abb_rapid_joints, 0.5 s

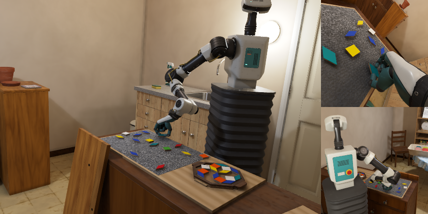R joints -43 42 116 10 -98 145, 104 -482 24, 0 0 -100, -56 -83 0, 10, tips 18 29 107, 18 63 108, 6 43 69, -10 40 61, -21 40 55. Torso joints 447. Base. Camera 1486 -641 496, -97 10 -21, 8 99 7
MoveAbsJ [-43.0,41.7,115.6,9.8,-97.8,145.3], vmax, fine, tool0;
g_MoveTo 9.7;
Set_thumb [18.2,28.7,106.5];
Set_index [17.7,63.4,107.7];
Set_middle [6.4,43.5,68.9];
Set_ring [-9.9,40.0,60.9];
Set_little [-20.7,39.8,54.8];
Set_torso [447.1];
Set_base [0.0,0.0,0.0];

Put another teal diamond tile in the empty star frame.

MoveAbsJ [-33.8,34.8,117.4,-1.7,-101.2,124.7], vmax, fine, tool0;
g_MoveTo 0.0;
Set_thumb [18.0,32.9,104.0];
Set_index [18.7,57.1,105.0];
Set_middle [6.5,43.5,63.6];
Set_ring [-9.9,41.0,57.3];
Set_little [-21.3,40.8,51.3];
Set_base [-0.2,0.0,0.0];
